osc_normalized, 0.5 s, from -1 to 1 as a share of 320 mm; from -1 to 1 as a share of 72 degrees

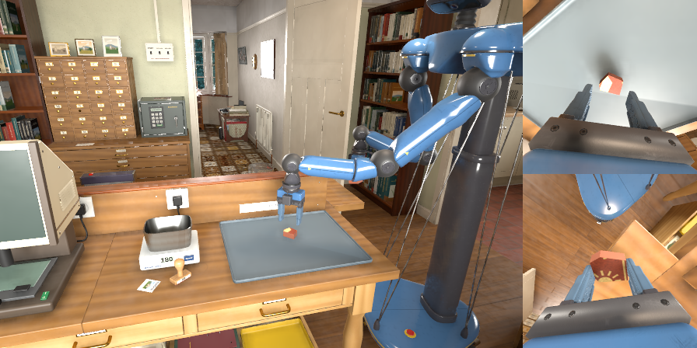R 272 -252 97, 0 0 -100, 49 87 0, 57. L 647 150 75, 0 0 -100, -88 47 0, 62. Base. Camera 781 1220 642, -2 -94 -34, -100 2 0

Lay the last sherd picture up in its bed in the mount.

[0.000, 0.000, 0.000, 0.000, 0.000, 0.000, 0.00, -0.003, 0.002, -0.089, 0.000, 0.000, 0.007, -0.31, 0.000, 0.000, 0.000]
